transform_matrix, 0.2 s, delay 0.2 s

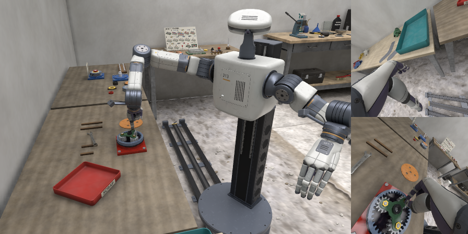R 470 -349 87, 0 0 -100, -55 -84 0, 0, tips 15 42 123, 17 53 124, 7 45 63, -10 43 56, -22 42 51. L 408 474 188, 0 0 -100, -100 0 0, 96, tips 15 12 123, 21 -106 124, 4 -106 125, -13 -107 122, -28 -104 102. Base. Camera 1121 652 705, -62 -65 -44, -72 69 -1
right matrix: 0.836 -0.549 0.004 0.470 -0.549 -0.836 -0.002 -0.349 0.004 0.000 -1.000 0.087; gripper: 0.000; thumb: 0.015 0.042 0.123; index: 0.017 0.053 0.124; middle: 0.007 0.045 0.063; ring: -0.010 0.043 0.056; little: -0.022 0.042 0.051
left matrix: -0.001 -1.000 0.001 0.408 -1.000 0.001 -0.001 0.474 0.001 -0.001 -1.000 0.188; gripper: 0.096; thumb: 0.015 0.012 0.123; index: 0.021 -0.106 0.124; middle: 0.004 -0.106 0.125; ring: -0.013 -0.107 0.122; little: -0.028 -0.104 0.102
base: 0.000 0.000 0.000

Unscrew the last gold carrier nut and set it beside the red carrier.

right matrix: 0.921 0.390 0.000 0.471 0.390 -0.921 0.005 -0.350 0.002 -0.004 -1.000 0.083; thumb: 0.016 0.047 0.121; index: 0.018 0.050 0.123; middle: 0.007 0.045 0.064; ring: -0.010 0.042 0.057; little: -0.022 0.042 0.052
left matrix: -0.001 -1.000 0.000 0.409 -1.000 0.001 0.000 0.473 0.000 0.000 -1.000 0.188
